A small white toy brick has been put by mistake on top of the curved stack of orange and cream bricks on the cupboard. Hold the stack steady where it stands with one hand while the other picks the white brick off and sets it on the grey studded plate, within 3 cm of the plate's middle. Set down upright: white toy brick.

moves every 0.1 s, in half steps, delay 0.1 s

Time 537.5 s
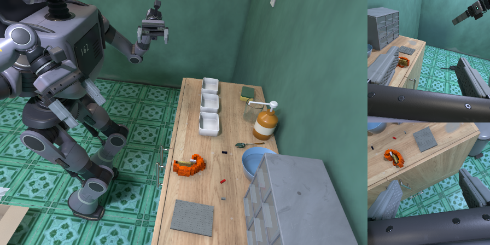C543 R449606365563572472459500409094e363595339 L479603476507507400400502494094e448660557

hold
R500504500 L500504500
R500512500e500512500 L500512500e500512500
R500522500e502524500 L500522500e502524500
R500532500e502536498 L500532500e502534500
R500542500e496540502 L500542500e498542500
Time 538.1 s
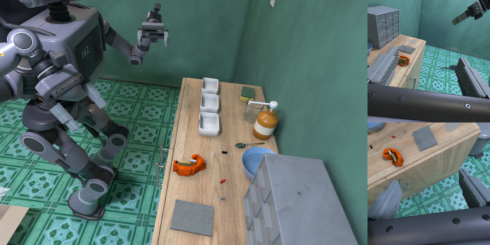C543 R449610365563572472459500409094e363598339 L479607476506507400400502494094e447663557

R500552500e492542504 L500552500e492548502
R500552500e492542504 L500552500e492548502
R500546500e496542502 L500546500e498544500
R500542500e500544500 L500542500e502542500
R500540500e502544498 L500540500e502542500
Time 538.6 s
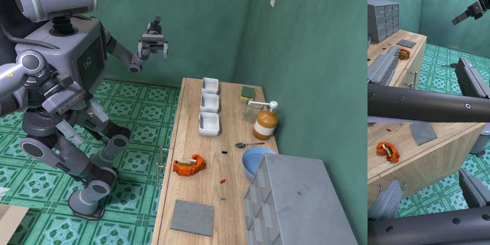C543 R449623365563572472459500409094e362609340 L478620476506507400400502494094e446675557

R500542500e500544500 L500542500e500542500
R500544500e498542500 L500544500e500542500
R500544500e500542500 L500544500e500542500
R500542500e500542500 L500544500e500542500
R500542500e500542500 L500542500e500542500
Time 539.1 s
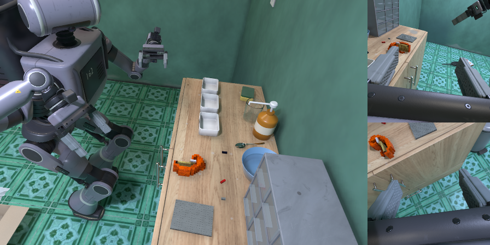C543 R449634365563572472459500409094e362620340 L479631476506507400400502494094e446687557

R500542500e500544500 L500542500e500542500
R500540500e502542498 L500538500e502540500
R500540500e500542500 L500540500e502540500
R500542500e500544500 L500542500e500542500
R500540500e500542500 L500540500e500542500
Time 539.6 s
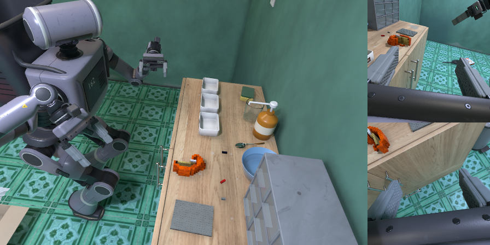C543 R449645365563572472459500409094e362632340 L479642476506507400400502494094e446698557

R500538500e502542500 L500540500e502540500
R500534500e506544496 L500534500e506538498
R500526500e510538495 L500524500e510530499
R500514500e506522498 L500512500e506516498
hold
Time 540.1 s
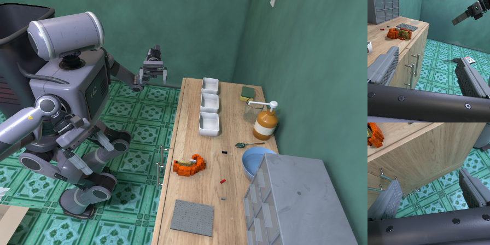C543 R449654365563572472459500409094e363643339 L479651476506507400400502494094e447708557

R500500500
hold
hold
R520500505500500502470 L515502481500498500486
R540500508 L528504464502496500500
R548502509502500504500 L533506456502496500500
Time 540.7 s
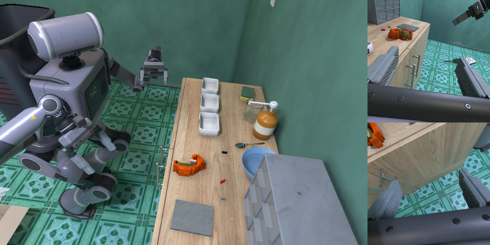C543 R452654366562573472460499409094e367644338 L481651473507507401400501493094e448708556

R545500511e647572481 L527504457500496500500
R545500511502500502500e640566496 L527504457500494500500
R545498513500500502500e612540509 L527504455502494500500
R559498517500498504500e591514513 L532506440502494502500
R581498521502498506500e589494519 L537508418502492502500
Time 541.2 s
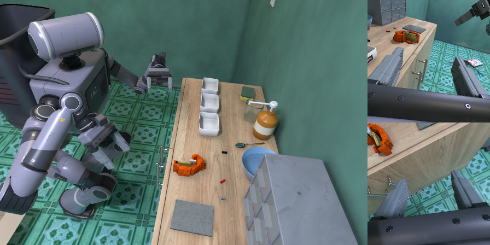C543 R464654368561575473460500408064e400657334 L488652461512508401401501488080e453706548

R591498523502498506500e585484525 L536508406502488500500
R591496525502498506500e577478527 L530510402502488500500
R591498527502498506500 L524510399502488500500
R593498527502500506500e554460529 L520510399502488500500e506492460
R593498527504500504500e543446527 L516510397502488500500e507486422
